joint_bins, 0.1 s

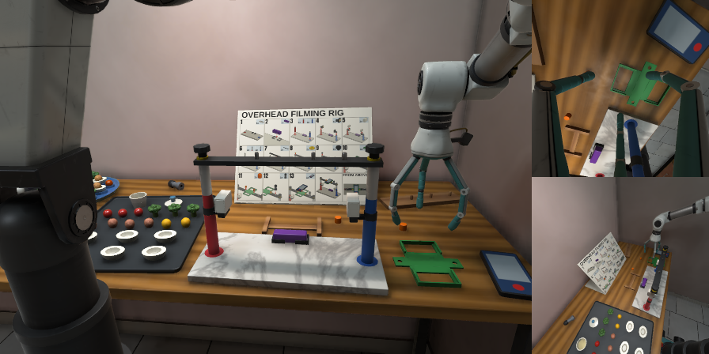R joints 63 88 -91 81 -87 63 1, 379 -600 883, -1 0 -100, -99 16 1, 110, tips 0 -61 199, 53 31 200, -53 31 199. Torso joints 475. Base. Camera -346 -366 1253, 92 15 -35, 14 -99 -5

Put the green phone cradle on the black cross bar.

126 126 127 127 127 125 123 160 128 128 128 128 128 128 128 128 128 128 128 128 128
